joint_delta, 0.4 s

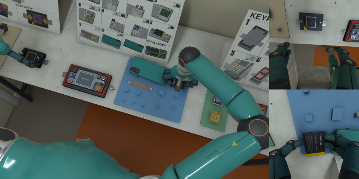R joints 120 74 -97 102 102 -75 -38, 520 -240 867, 0 0 -100, 1 100 0, 50, tips 0 -34 132, 12 33 134, -12 33 135. L joints 56 118 -20 118 -62 87 -58, 380 393 990, 1 -1 -100, 0 -100 1, 126, tips 0 75 145, 12 -74 147, -12 -74 147. Torso joints 393. Base. Camera 134 -175 1794, 31 10 -94, 29 -96 -1

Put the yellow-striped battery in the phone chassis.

R507503505501505489500485t500503499i500497499m500498500 L500501499500501499499500 B500500500
